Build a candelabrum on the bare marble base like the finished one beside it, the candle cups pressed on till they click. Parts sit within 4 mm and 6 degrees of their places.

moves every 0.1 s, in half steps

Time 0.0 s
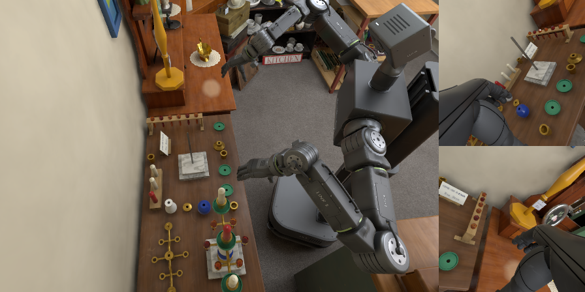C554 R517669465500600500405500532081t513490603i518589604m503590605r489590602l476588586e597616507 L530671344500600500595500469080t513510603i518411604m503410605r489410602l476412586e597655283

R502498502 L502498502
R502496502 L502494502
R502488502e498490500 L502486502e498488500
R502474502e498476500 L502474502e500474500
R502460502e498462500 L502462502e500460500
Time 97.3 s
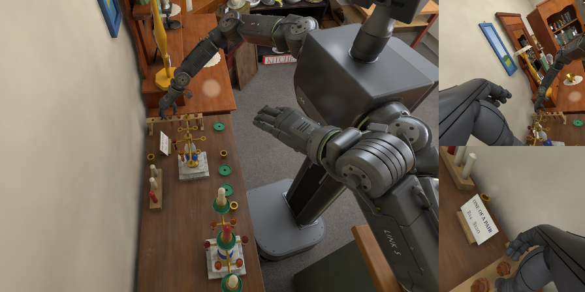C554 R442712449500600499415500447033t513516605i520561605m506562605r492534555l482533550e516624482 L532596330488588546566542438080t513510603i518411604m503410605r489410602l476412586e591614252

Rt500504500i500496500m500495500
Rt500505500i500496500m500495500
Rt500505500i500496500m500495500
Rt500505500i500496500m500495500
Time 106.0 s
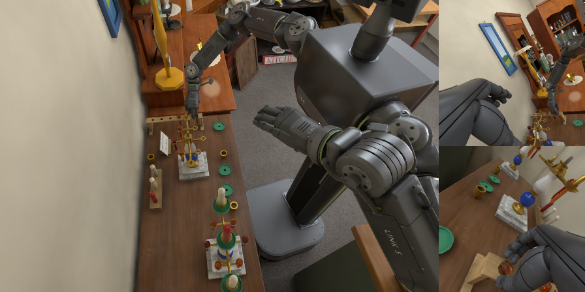C554 R473713453500600500487500401025t513519605i520556606m506556606r491534555l482532550e525620491 L532596331488588546566542438080t513510603i518411604m503410605r489410602l476412586e592614252

Rt500506499i500493499m500494499
Rt500506499i500493499m500493499
Rt500500499m500499499
Rt500506498i499498499m499497498
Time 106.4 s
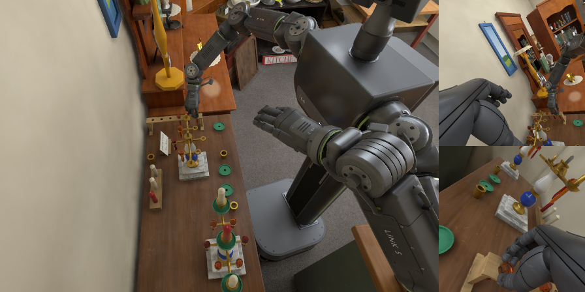C554 R473714453500600500487500401016t513522605i521549606m506551606r491534555l482532550e525620491 L532596331488588546566542438080t513510603i518411604m503410605r489410602l476412586e592614252

Rt501512497i499497499m499496498r500500498l501501498
Rt501514497m499495498
Rt501511498m500496499r500500497
Rt501509498m500495498l501500498
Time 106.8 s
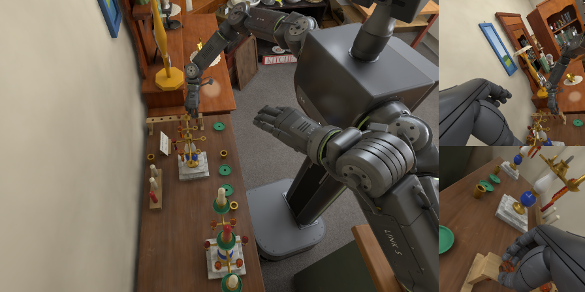C554 R473714453500600500487500401014t513524604i521550606m505552606r491534553l482533548e525620491 L532596331488588546566542438080t513510603i518411604m503410605r489410602l476412586e592614252

R502496500i498495498r500500498
R502490500r500500498l500500498
R502478500
R502464500r500500498l500500498
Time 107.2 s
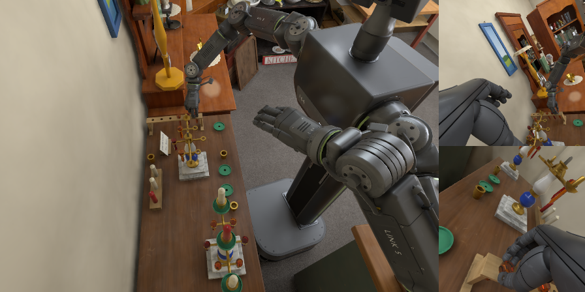C554 R473712453500600500487500401015t513524604i520550605m505552606r492534551l482533546e526619491 L532596331488588546566542438080t513510603i518411604m503410605r489410602l476412586e592614252

R502450500
R502438500t500509498r500501498l500501498
R502432500
R502430498500498500500
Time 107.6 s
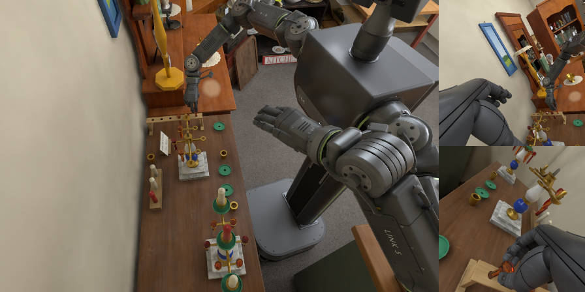C554 R473703453500600500487500401015t512523605i520550605m505552606r492534549l482534544e529614494 L532596331488588546566542438080t513510603i518411604m503410605r489410602l476412586e592614252

R498428490500494498500
R492426477501490496500r500501499l500501499
R484420448501486496500t501511497m500494498
R481418420504484497500t501510498m500495498r500501499
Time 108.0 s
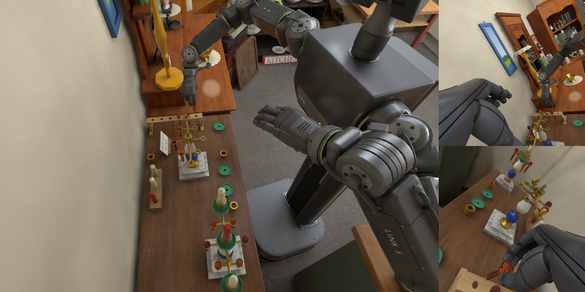C554 R471690449502600501492501400015t512523605i520550605m505552606r492535548l482535543e530611495 L532596331488588546566542438080t513510603i518411604m503410605r489410602l476412586e591614252

R492410406504484497500t500509498i500496499r500501499
R508402405504486499500
R526396412502488500500
R535398414500488502500t501511497i499495498e487480494
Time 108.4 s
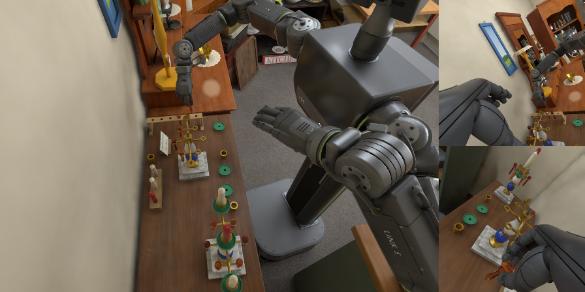C554 R470675435502600503500503400015t512523605i520550605m505552606r492536547l481535543e527609494 L532596330488588546566542438080t513510603i518411604m503410605r489410602l476412586e592614252

R533414406496490501500m500494497e477486486
R525434396494492501500t501513496i499495498m500493497e460490473
R513468396494494499500
R503496410
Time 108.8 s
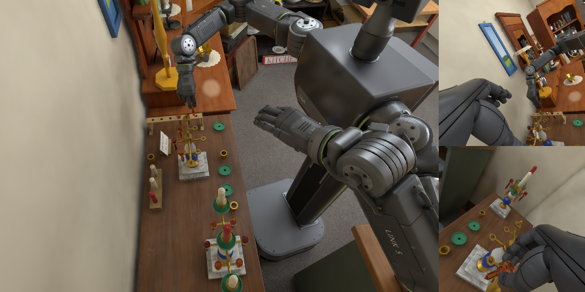C554 R475661415501600502506502400014t512524604i520549605m506552605r492536547l481535543e521607490 L532596331488588546566542438080t513510603i518411604m503410605r489410602l476412586e591614252

R503514440496496499500
R504516469496498501500
R506510491
hold
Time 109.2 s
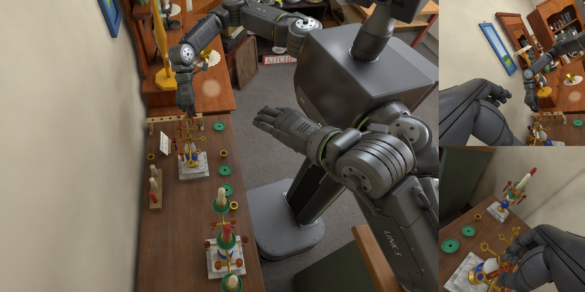C554 R475663407501600500508500400014t512524604i520549605m506552605r492536547l481535543e517608486 L532596330488588546566542438080t513510603i518411604m503410605r489410602l476412586e592613252

hold
R502500500
hold
hold
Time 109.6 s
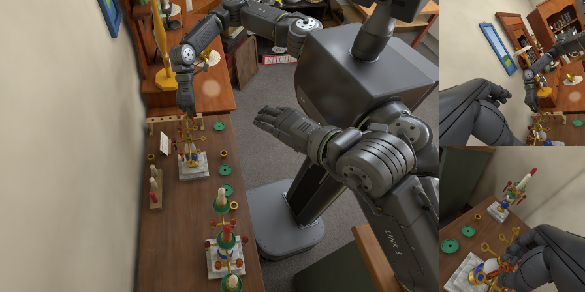C554 R475663407501600500508500400014t512524604i520549605m506552605r492536547l481535543e517608486 L532596330488588546566542438080t513510603i518411604m503410605r489410602l476412586e592614252

hold
R509508502498500502500
R513516502
R513522502498500502500
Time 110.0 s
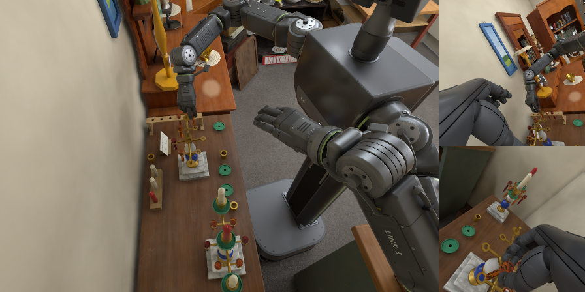C554 R476665407500600499508499400014t512524604i520549605m506552605r492536547l481535543e518609487 L532596330488588546566542438080t513510603i518411604m503410605r489410602l476412586e592613252

R508524500
R504528499
R502534500
R502540500
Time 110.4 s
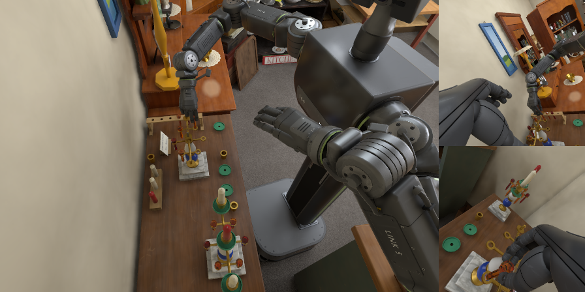C554 R477670407500600499508499400014t512524604i520549605m506552605r492536547l481535543e518610487 L532596330488588546566542438080t513510603i518411604m503410605r489410602l476412586e592614252

R502544500
R502548502
R502546502t502513496
R502536502500500502500
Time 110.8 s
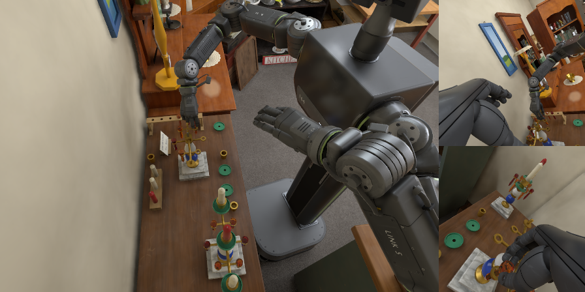C554 R477677407500600499508499400014t512524604i520549605m506552605r492536547l481535543e517613486 L532596330488588546566542438080t513510603i518411604m503410605r489410602l476412586e592613252

R504524499
R502512500
Rt501509498i499496499m499495498
hold
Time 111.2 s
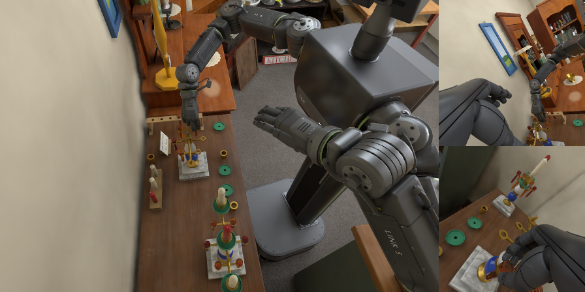C554 R477682407499600499508499400014t513524604i520550605m506552605r492536547l481535543e516614485 L532596330488588546566542438080t513510603i518411604m503410605r489410602l476412586e592613252

hold
R502498502t500505499i499498499m500497499
R502496502t500501500i500500499m501500500
Rt500499500i500501500m501501500
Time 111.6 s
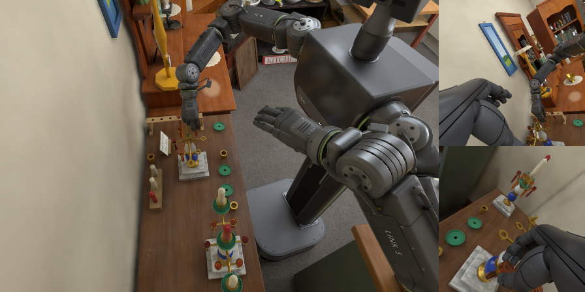C554 R477681407499600499508499400016t513523605i520550605m506552606r492536547l481535543e516614485 L532596330488588546566542438080t513510603i518411604m503410605r489410602l476412586e592614252

R502494500t500499500i500502500m500502500
R502482500t500498499i500502500m500502499
R501464504500502500500t500498500i500503500m500503500
R489448518500512500500t500492500i500510500m500509500r500500501l500499502
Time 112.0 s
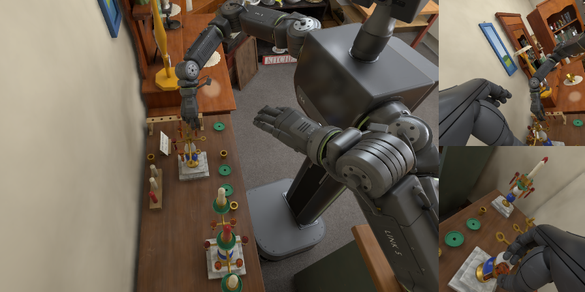C554 R477679407499600499507499400020t513521604i520553605m506555605r492536547l481535543e517613486 L532596330488588546566542438080t513510603i518411604m503410605r489410602l476412586e592614252

R475440537500522500500t500488500i500515500m500514500r500498505
R455450565502534498500t500490500i500513500r500499504l501498504
R441466587502538498500t500495500l500499502
R435494598502542498500r500500502l501498503
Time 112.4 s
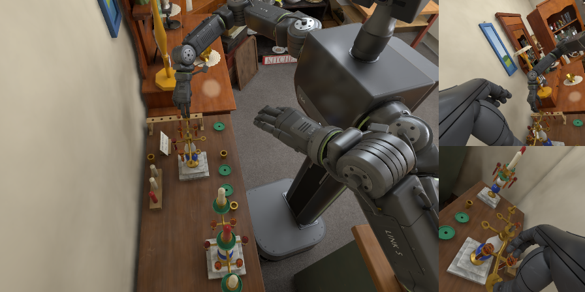C554 R468670419500600499487499401045t512510605i520568605m506568605r492535551l482533547e522610490 L533596330488588546566542438080t513510603i518411604m503410605r489410602l476412586e592614252

R435520598502542500500
R441546595502540500500r500500502l501499502e510498508
R448566589502538500500r500500502
R457580585502536500500
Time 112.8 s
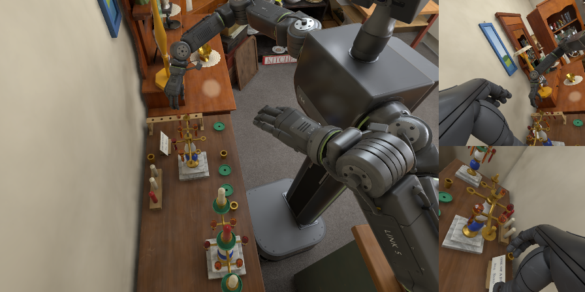C554 R458678436502600500463500407046t512510605i520568605m506569605r492534554l482532549e525609492 L532596331488588546566542438080t513510603i518411604m503410605r489410602l476412586e591614252

R464590580502534502500l500501501
R473598574500532502500r500500501
R477602563500530502500
R486594545501526504500r500499501
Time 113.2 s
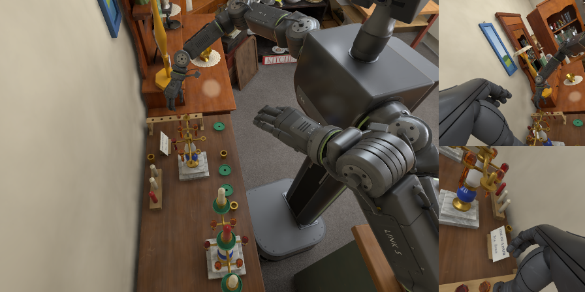C554 R453695448502600499446500416046t513510605i520568605m506569605r492534555l482533550e524614491 L532596331488588546566542438080t513510603i518411604m503410605r489410602l476412586e591614252

R495580525503520504500
R500556510503512504500
R503534504502508502500
R502516500
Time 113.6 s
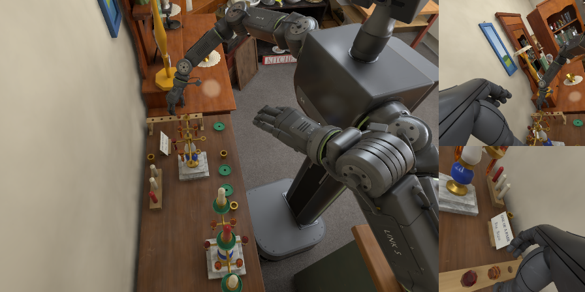C554 R452705451500600500439500420046t513510605i520568605m506569605r492533556l482533550e522618489 L532596331488588546566542438080t513510603i518411604m503410605r489410602l476412586e591614252

hold
hold
hold
R502514500t500503500i500497500m500497500
R500528498498500500500t500505500i500495500m500495500
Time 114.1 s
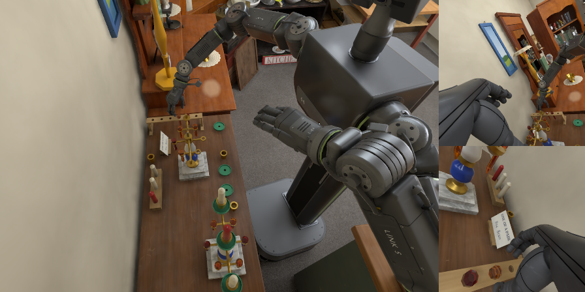C554 R452706451500600500439500421045t513511605i520567605m506568605r492533556l482533550e522619489 L532596331488588546566542438080t513510603i518411604m503410605r489410602l476412586e591614252

R502538498t500505500
R502536498t500505500i499495500m500495500
R502530502t500504500i500495500m500495500
R502522500t500504500i500495500m500495500
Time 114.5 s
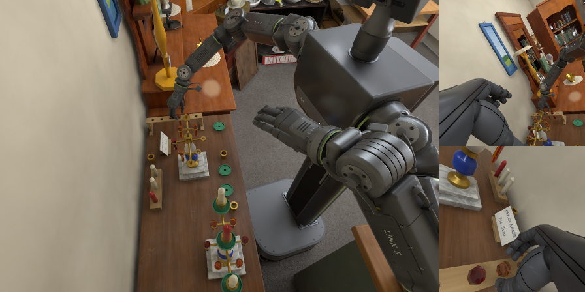C554 R452712450500600499439500421032t513516605i520561605m506562605r492533556l482533550e521624486 L532596331488588546566542438080t513510603i518411604m503410605r489410602l476412586e591614252

Rt500504500i500495500m500495500
Rt500504500i500495500m500495500
Rt500505500i500495500m500495500
Rt500505500i500495500m500495500
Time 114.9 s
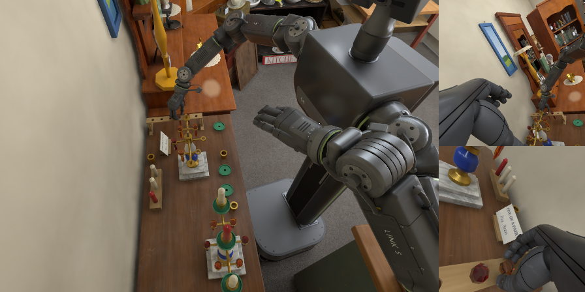C554 R452714451500600499439500421023t513520605i520556605m506556605r492533556l482533550e521625486 L532596331488588546566542438080t513510603i518411604m503410605r489410602l476412586e591614252

Rt500505500i500495500m500495500
Rt500505500i500495500m500495500
Rt500500499i500495500m499500500
Rt500506498i499498499m499498498
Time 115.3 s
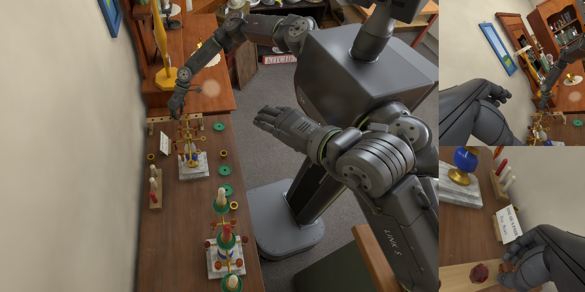C554 R452714450500600499439500421016t513523605i521551606m506552606r492533556l482533550e521625486 L532596331488588546566542438080t513510603i518411604m503410605r489410602l476412586e591614252

Rt501511497i499497499m499496498r500500498l500500499
Rt501513497i499497498m500495498l500500498
R502496500t501510498m500496499r500500497
R502492500t501508498l501500498
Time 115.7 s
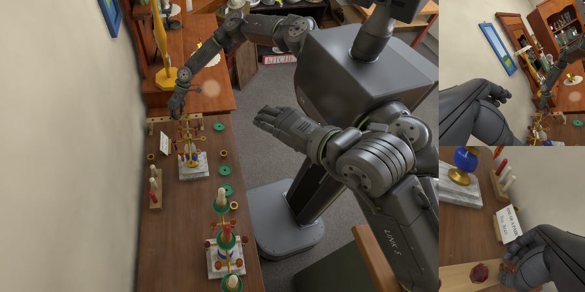C554 R452714451500600499439500421015t513525604i520551605m505553605r492533554l482533548e521625486 L532596331488588546566542438080t513510603i518411604m503410605r489410602l476412586e591614252

R502480500m500495498r500500498l501501498
R502468500r500500498
R502454502e505468513
R502444500t500509498r500500498l500500498e509462517
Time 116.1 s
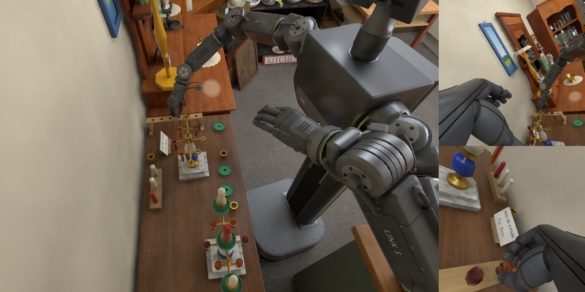C554 R452709450500600499439500421015t513524604i520551605m505552605r492533551l483534546e521622487 L532596331488588546566542438080t513510603i518411604m503410605r489410602l476412586e591614252

R502436500e512462518
R504434499r500500498l500500498e516466519
R502432498500498500500t500510497r500501498e513468516
R502432491
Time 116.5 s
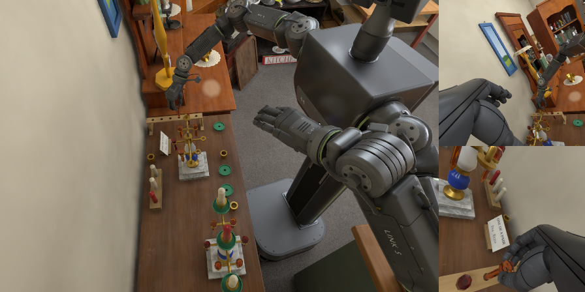C554 R452698451500600500439500421015t513525605i520551605m505552605r492534549l482534544e524615491 L532596331488588546566542438080t513510603i518411604m503410605r489410602l476412586e591614252

R504424467500494500500i499495498l500501499
R509416441500490500500m500495498r499501499
R511410419500486500500t501511497
R513408408500484498500t501512497i499495499m500494498
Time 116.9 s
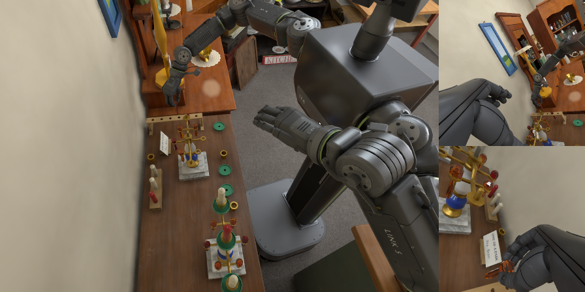C554 R453686444500600500443500418014t513525604i520551605m505552605r492535548l482535543e525610492 L532596331488588546566542438080t513510603i518411604m503410605r489410602l476412586e592613252

R516410403500484498500r500501499
R521412404498482498500
R527414405498482500500i499494498
R533416404500482500500
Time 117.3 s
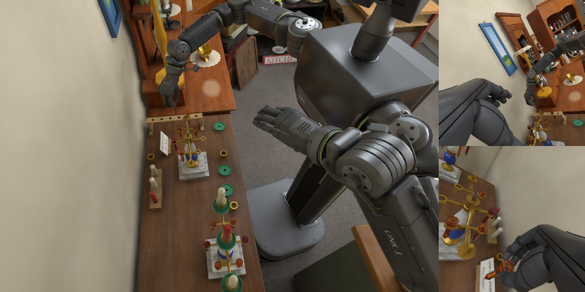C554 R456669425500600500452500412014t513525604i520551605m505553605r492536547l482535543e522608491 L532596330488588546566542438080t513510603i518411604m503410605r489410602l476412586e592613252

R539420403500482500500e467482476
R542426400500480498500e464480472
R548432399500480498500e461482467
R554440398500480498500e458484461
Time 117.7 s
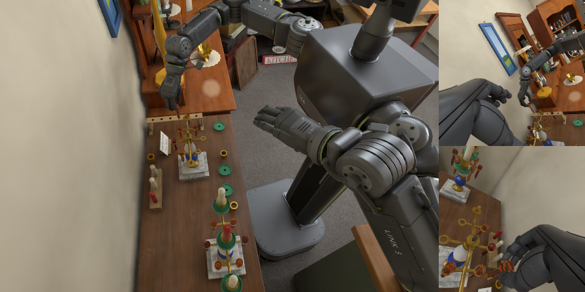C554 R462655407501600500463500407014t513525605i520551605m505552605r492536547l482535543e516605486 L532596330488588546566542438080t513510603i518411604m503410605r489410602l476412586e591614252

R559456395500478498500e455488456
R563476394500478498500e452492450
R562512399500476498500e453504446
R556546410498476500500e457516445
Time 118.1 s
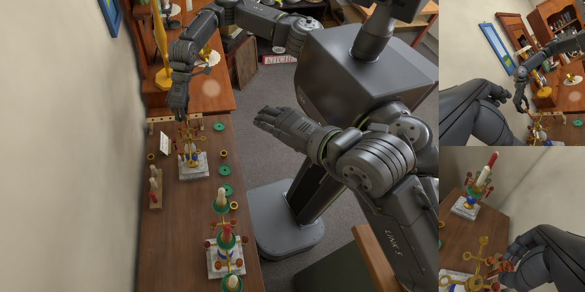C554 R472650389501600501476501403014t513525605i520551605m505552605r492536547l482535543e508603478 L532596330488588546566542438080t513510603i518411604m503410605r489410602l476412586e592614252

R546566432498478500500
R535564457496480501500
R525548481498486500500
R517530493498492500500
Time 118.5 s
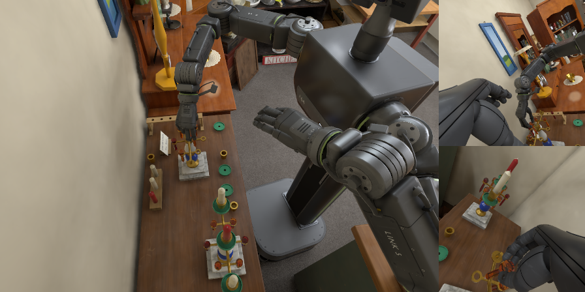C554 R479661379502600500488500401014t513525605i520551605m505552605r492536547l482535543e503607472 L532596330488588546566542438080t513510603i518411604m503410605r489410602l476412586e592613252

R510514500498496502500
R504506501
hold
hold
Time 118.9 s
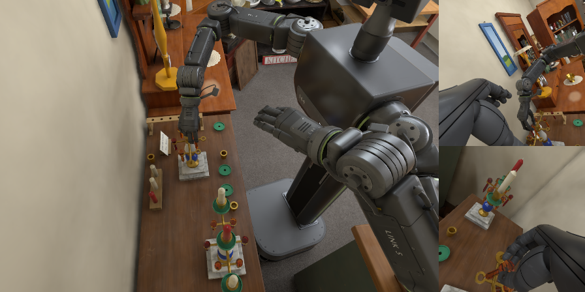C554 R480663378501600500490500401014t513525605i520551605m505552605r492536547l482535543e503608471 L532596330488588546566542438080t513510603i518411604m503410605r489410602l476412586e592613252

hold
R508506500498500502500
R512514500499500504500
R512522500499500504500
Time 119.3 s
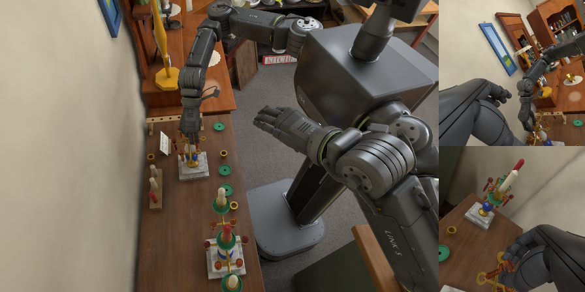C554 R480665378499600499490499401014t513525605i520551605m505552605r492536547l482535543e504609472 L532596330488588546566542438080t513510603i518411604m503410605r489410602l476412586e592613252

R508524500
R504528501
R502532502
R502540502
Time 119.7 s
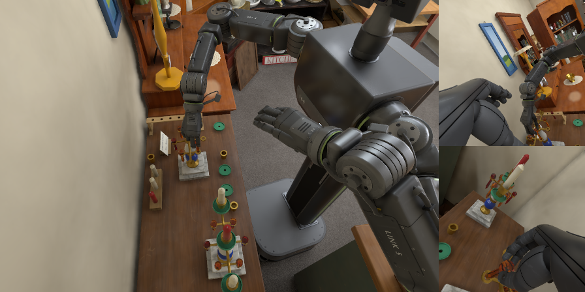C554 R481670378499600499490499401014t513525605i520551605m505552605r492536547l482535543e504611471 L532596330488588546566542438080t513510603i518411604m503410605r489410602l476412586e592613252

R502546502
R502548502
R502548502
R502538502
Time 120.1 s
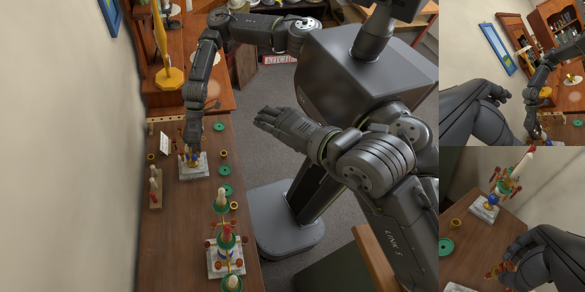C554 R481679378499600499490499401014t513525605i520551605m505552605r492536547l482535543e504615470 L532596330488588546566542438080t513510603i518411604m503410605r489410602l476412586e592613252

R502526502e497506493
R502512500
hold
hold
R502498502
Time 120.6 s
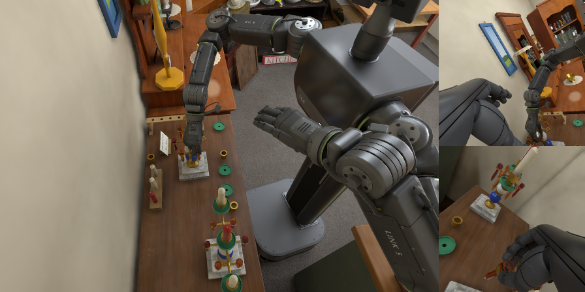C554 R481682378499600499490499401014t513525605i520551605m505552605r492536547l482535543e503616470 L532596330488588546566542438080t513510603i518411604m503410605r489410602l476412586e592613252

hold
Rt501509498i499496499m500495498
Rt500503499i500499499m500498499
R502496502t500499500i500501500m500501500
Rt500499500i500501500
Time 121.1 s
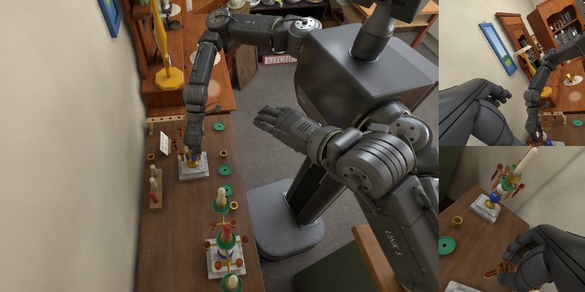C554 R481681378499600499490499401016t513524605i520552605m506553605r492536547l482535543e503616470 L532596330488588546566542438080t513510603i518411604m503410605r489410602l476412586e592613252

R502494502t500499500i500502500m500502500
R502480502t500498500i500503500m500503500
R503462504500502500500t500495500i500507500m500506500r500499501l500500501
R511446514499510492500t500490500i500512500m500511500r500498503l500498502
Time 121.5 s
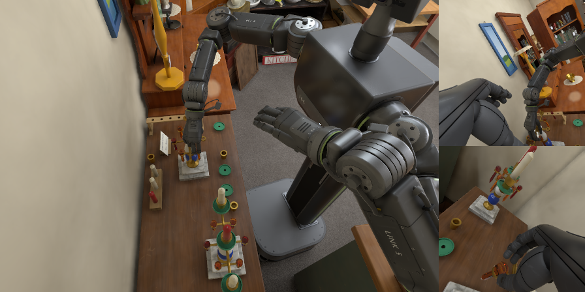C554 R481677379499600499489499401025t513520605i520557605m506558606r492535548l482535543e504614470 L532596330488588546566542438080t513510603i518411604m503410605r489410602l476412586e592613252

R522442528499516486500t500489500i500513500m500512500r500499505l500498504
R541468557499516486500l500499503
R556504581500512492500r500500502
R562532602503506495500r500500502l500500501
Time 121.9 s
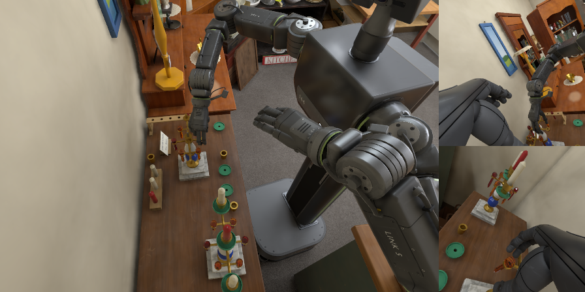C554 R489673389505600498480499402045t513511605i520568605m506568606r492534552l482533547e510611479 L532596330488588547566542438080t513510603i518411604m503410605r489410602l476412586e592613252

R556540612503500495500l500500501
R538542615503496495500r500500502
R516544617503496493500r500500502l501500501
R489550616505496495500l501500501
